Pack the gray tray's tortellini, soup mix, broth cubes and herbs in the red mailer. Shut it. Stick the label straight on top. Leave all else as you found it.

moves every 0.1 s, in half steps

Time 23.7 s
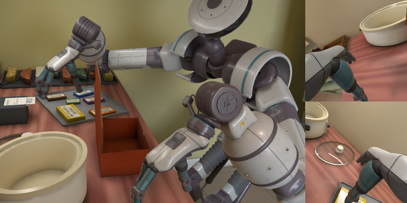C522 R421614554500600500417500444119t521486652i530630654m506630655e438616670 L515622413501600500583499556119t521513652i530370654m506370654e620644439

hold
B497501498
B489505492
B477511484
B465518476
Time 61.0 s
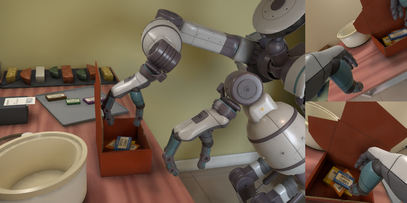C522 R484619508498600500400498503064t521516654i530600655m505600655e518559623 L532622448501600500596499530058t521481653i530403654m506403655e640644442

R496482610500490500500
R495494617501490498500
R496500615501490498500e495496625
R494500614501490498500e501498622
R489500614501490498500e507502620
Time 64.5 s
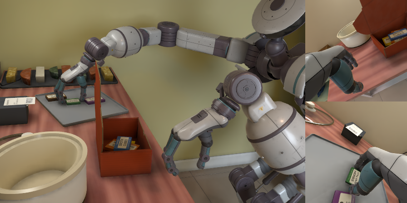C522 R417644611499600499407498463064t521516653i530600655m505600655e523583702 L532622448501600500596499529058t521481653i530403654m506403655e639644441

hold
Rt500499500
hold
Rt501498500
Rt501503500i500496500m500496500
Rt501507500i500493500m500493500
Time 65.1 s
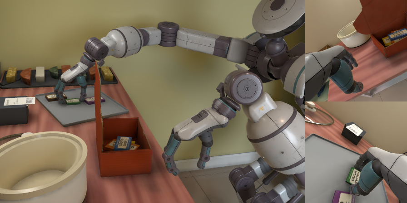C522 R417644610499600499407499463061t521517653i530598655m506598655e523583702 L532622448501600500596499530058t521481653i530403654m506403655e639644442

Rt501510500i500490500m500490500
Rt501512500i500495500m500494500
Rt500502500i500499500m500500499
Rt501505499i500498499m500500499
Rt501509499i500495499m500498499
Rt501510499
Rt501511499i500494499m500496499
hold
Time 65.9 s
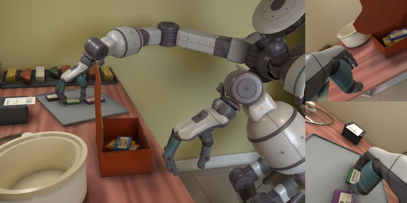C522 R417644611499600499407499463055t521518653i530593654m505594654e523583702 L532622448501600500596499530058t521481653i530403654m506403655e639644442

R499500502
R499490502
R500470500t501511499
R501444498
R517430486502502501500e502464496
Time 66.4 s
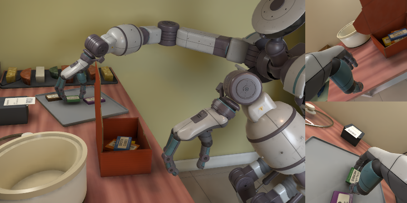C522 R417639611499600499407499463054t521519653i530593654m505593654e524581702 L532622448501600500596499530058t521481653i530403654m506403655e639644441

R544432461500506500500e503456497
R570448438500508500500
R584466427500510500500
R589476422501510498500
R591482423501510498500
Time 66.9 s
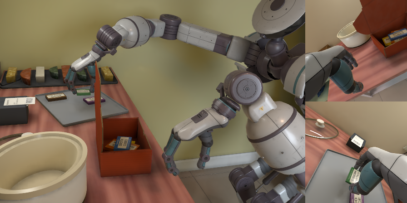C522 R434627596498600499405498470054t521519653i530593654m505593654e524573701 L532622448501600500596499530058t521481653i530403654m506403655e639644441

R591480423501510498500
R591482421501510498500e490470465
R591480421501510498500
R591480423500510500500
R591482423501510498500
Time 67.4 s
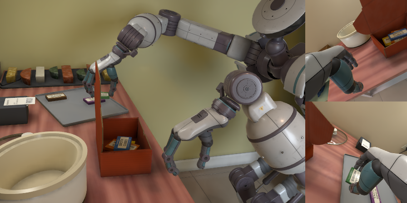C522 R457622577498600500402498479054t521519653i530593654m505593654e522566693 L532622448501600500596499530058t521481653i530403654m506403655e640644442

R589482422501510498500e486470441
R586480418501510498500e486464430
R581482414500510500500
R570486405500510500500
R556490393501512498500
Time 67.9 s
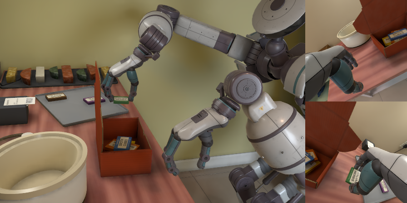C522 R478617555498600499401498488054t521519653i530593654m505593654e518559675 L532622448501600500596499530058t521481653i530403654m506403655e639644441

R538496388501512498500
R523500383501510498500e491484371
R513502381500510500500
R507500380500510500500
R506504382499510502500
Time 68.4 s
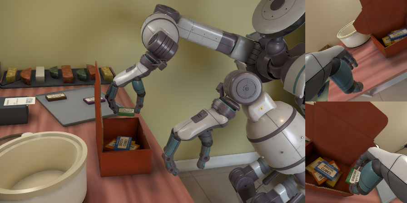C522 R484617526500600500400500498054t521519653i530593654m505593654e516557642 L532622448501600500596499530058t521481653i530403654m506403655e639644442

R503504383499510502500
R505504399499508502500
R503502427499506502500
R501500461
R500498487
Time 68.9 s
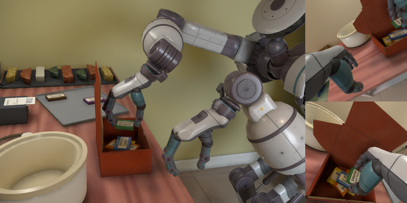C522 R485618504499600501400499504054t521519653i530593654m505593654e519558618 L532622448501600500596499530058t521481653i530403654m506403655e639644441

hold
hold
hold
R496518498t500510499i500494500m501497500
R495536497
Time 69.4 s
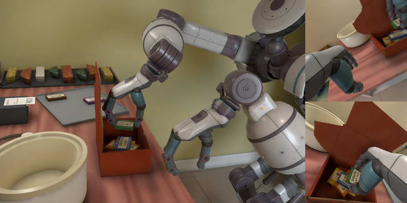C522 R485617504498600500400498504054t521519653i530593654m505593654e519559618 L532622448501600500596499530058t521481653i530403654m506403655e640644442

R496560500
R497570501
R499562502
R500538500
R501516498
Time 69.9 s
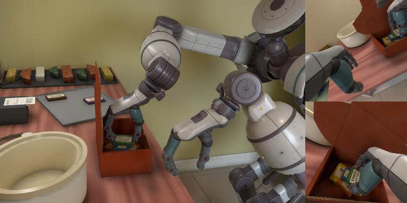C522 R484632503499600500400499504054t521519653i530593655m506594655e518566618 L532622448501600500596499530058t521481653i530403654m506403655e640644442

hold
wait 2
Rt501507499i499495499m500497499 Lt500498500i500501500m500502499
Rt500502500i500498500m500499500 Lt500495500i500505500m500506499
Rt500499500i500501500m500501500 Lt500491500i500508500m500509500
Lt500490500i500510500m500510500
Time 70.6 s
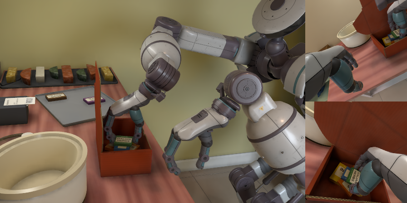C522 R484632503498600500400498504055t520519653i530593655m506594655e518566617 L532622448501600500596499530052t521478653i530406654m506406654e640644442

Ri500501500m500501500 Lt500494499i500503500m500501500
Rt500499500i500501500m500501500 Lt500502500m500501500
Rt500497500i500503500m500503500 Lt500501500i500501500m500502500
Rt500496500i500504500m500505500 Lt500498500m500501500
Rm500503500 Lt501485497i500510498m500504498
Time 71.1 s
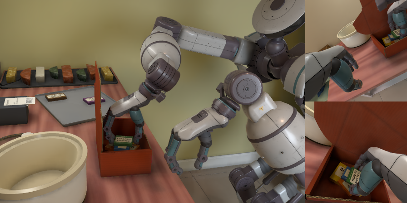C522 R484633503499600500400499504062t520515653i530597655m506598655e518566617 L532622448501600500596499530039t521472653i530412654m506413654e640644442

Rt501500500i500503500m500502500 Lt500498500i500501500m500501500
Rt501502500i500501500 Lt500497500i500502500m500502500
Lt501491498i500506499m500505500
R500496500 Lt500501500i500499500m500499500
R499484502 Lt499505501i500497501m500499501
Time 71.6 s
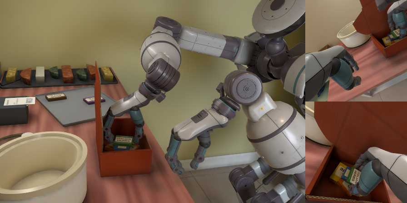C522 R484633503499600500400499504064t521516653i530599655m506600655e518566617 L532622448501600500596499530022t522461651i530420653m506417654e640644442

R499462502
R504430502496502498500
R512408503491506496500
R536410519468514488500
R562428533447524480500e480496605
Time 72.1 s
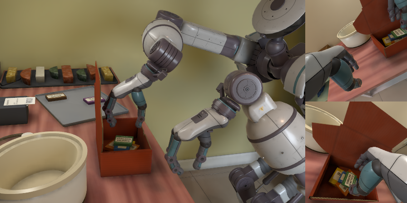C522 R487616504502600491400502509063t521516653i530599655m506600655e518559623 L532622448501600500596499530034t521469653i530415655m506415655e640644442

R576440550436532473500m500499500e475518631
R580444556436536466500e479530631
R576446559440536459500e484540625
R570450559442536454500
R555452554441534451500
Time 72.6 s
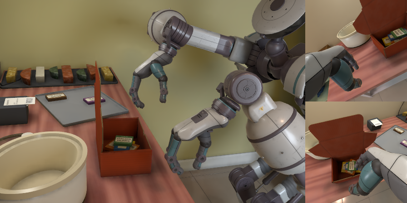C522 R507600515516577438412540527063t521516653i530599655m506599655e513566654 L532622448501600500596499529034t521469653i530415655m506415655e639644442

R542458548442530449500
R527464537443524447500
R518468524441518446500e506592587
R509474513443512443500e510596575
R505476509444508439500e513600563
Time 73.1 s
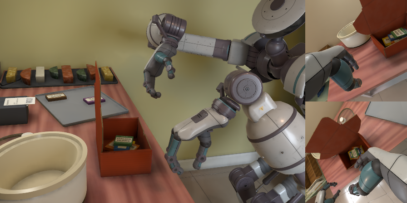C522 R514589522524527407445583510063t521516653i530599655m506599655e514587677 L532622448501600500596499529034t521469653i530415655m506415655e640644442

R500480509449504435500e514604551
R499482511452500432500
R496486514458498428500
R492488514464498426500
R489494515470496422500 L496494505e502490496
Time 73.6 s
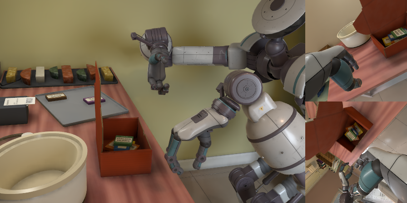C522 R514581525522476405501597476063t521516653i530599655m506599655e518611686 L532622448501600500596499529034t521469653i530415655m506415655e639644441

R486498516475496420500 L491488511499500502500e502480490
R482502516479496420500 L479478521497500505500e497470488
R480506515486496421500 L470472532498502508500e478478494
R478508514491498419500 L461460542498502510500e456486504
R475514511496498419500 L457456546498502510500
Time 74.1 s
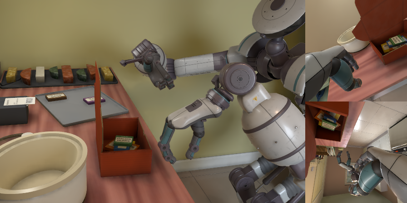C522 R509580529498455411562570463063t521516653i530599655m506599655e523629687 L526616454496600499596504529034t521469653i530415655m506415655e635639440

R476520509500502419500 L456452548497502512500
R475522506504504420500 L455452550497502512500
R476524504507508422500 L456452548497502512500
R477526503510510421500 L455454550497502512500
R478528501510514421500 L455454550499502513500
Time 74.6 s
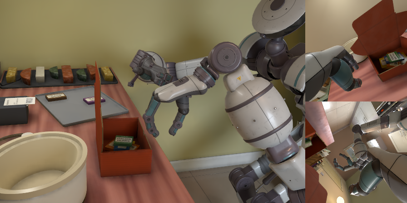C522 R502586530469468411590521461063t521516653i530599655m506599655e526633691 L515605465487599496595513527034t521469653i530415655m506415655e619636444

R478528501509516423500 L455454550497502512500
R479528502508520425500 L454452547497502512500
R481528502506522424500 L454452547497502512500
R483526503504524425500 L456454548497502512500
R482526505501526426500 L456454548497502512500
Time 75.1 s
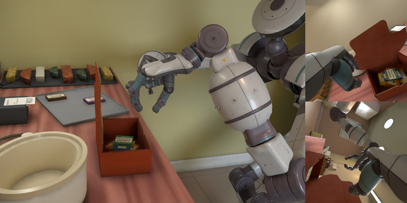C522 R495595531443509418573459445063t521516653i530599655m506599655e525620699 L502592479477597494594524525034t521469653i530415655m506415655e604631450

R483524508497530426500 L453454549497502512500
R482522510494532427500 L454452547499502513500
R486518511490534427500 L455454550499500513500
R485514513486534430500 L456454548497500512500
R489514515480536434500 L453454549497502512500
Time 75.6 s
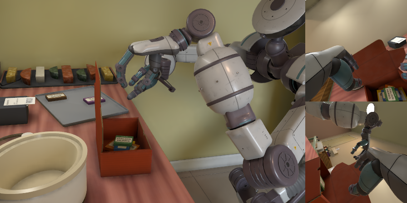C522 R490602534440543433516424437063t521516653i530599655m506599655e524608701 L490580491468594492591533523034t521469653i530415655m506415655e590625457

R486514516476538436500 L454452547497502512500
R485522504474538442500 L458460544498502510500
R482530487475532449500 L465464539498502510500
R483534475484522468500e491554452 L475474526
R487528470e492530461 L484484515500500504500
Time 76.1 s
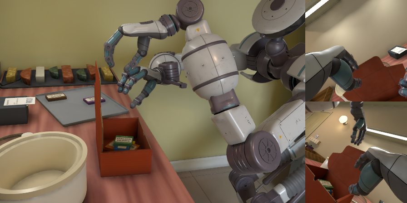C522 R486609534447558438462419456063t521516653i530599655m506599655e523621693 L480570501460591490589541521034t521469653i530415655m506415655e580619464

R496516480 L493492506498500504500
hold
hold
R500498500
hold
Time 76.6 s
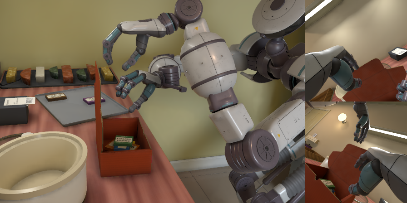C522 R486611531446558439462418457063t521516653i530599655m506599655e522622690 L479569502459591490588542521034t521469653i530415655m506415655e579619465

R499500497 L500500500
hold
hold
hold
R501516503t500501500i500499500m500499500 L484500497t500496500i500504500m500504500
R505530504t501505500i499496500m500498500 L464504492t500495500i500505500m500506500
